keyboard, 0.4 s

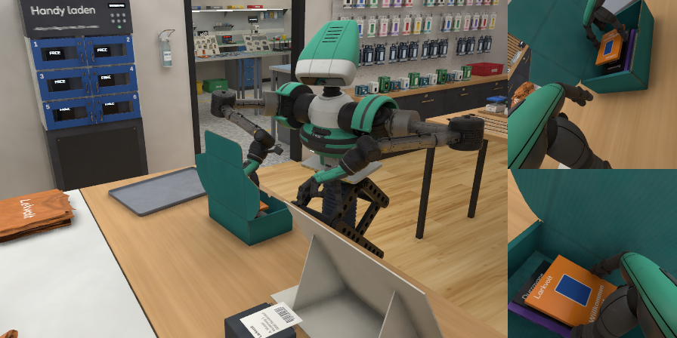R -37 617 1337, 5 99 -13, -82 -3 -57, 80, tips 15 1 125, 23 97 127, 6 96 125, -10 43 56, -22 42 51. L 190 556 1165, -15 98 -10, 95 12 -29, 96, tips 15 12 123, 23 -106 124, 6 -106 125, -10 -40 66, -21 -39 60. Base. Camera 706, -1 35 94, 100 2 0

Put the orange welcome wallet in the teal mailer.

R> f18 x14 thumb -1 -21 3 index 1 6 -1 middle 0 13 2
